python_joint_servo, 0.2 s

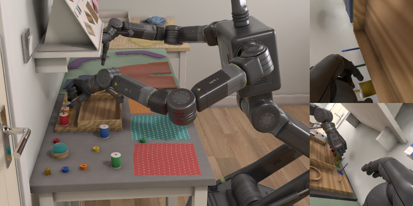R joints 79 54 -55 72 132 -57 -63, 641 -259 909, 27 50 -82, 39 72 57, 96, tips 15 -12 123, 21 106 124, 4 106 125, -13 107 122, -28 104 102. L joints 79 25 -63 75 54 -40 -53, 750 80 831, 79 13 -60, -16 99 0, 23, tips 15 -20 124, 15 -74 125, 6 -44 73, -10 -40 63, -22 -40 58. Torso joints 157. Base. Camera 580 1683 1478, -9 -92 -38, -99 10 0
right.servo_j([1.385, 0.948, -0.953, 1.251, 2.300, -1.000, -1.096])
right.gripper.move(0.096)
right.move_thumb(0.015, -0.012, 0.123)
right.move_index(0.021, 0.106, 0.124)
right.move_middle(0.004, 0.106, 0.125)
right.move_ring(-0.013, 0.107, 0.122)
right.move_little(-0.028, 0.104, 0.102)
left.servo_j([1.381, 0.445, -1.093, 1.308, 0.940, -0.690, -0.920])
left.gripper.move(0.023)
left.move_thumb(0.015, -0.020, 0.124)
left.move_index(0.015, -0.074, 0.125)
left.move_middle(0.006, -0.044, 0.073)
left.move_ring(-0.010, -0.040, 0.063)
left.move_little(-0.022, -0.040, 0.058)
torso.move(0.157)
base.move(0.000, 0.000, 0.000)

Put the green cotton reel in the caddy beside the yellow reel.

left.move_thumb(0.015, -0.021, 0.124)
left.move_middle(0.007, -0.044, 0.074)
left.move_ring(-0.010, -0.040, 0.065)
left.move_little(-0.021, -0.039, 0.060)
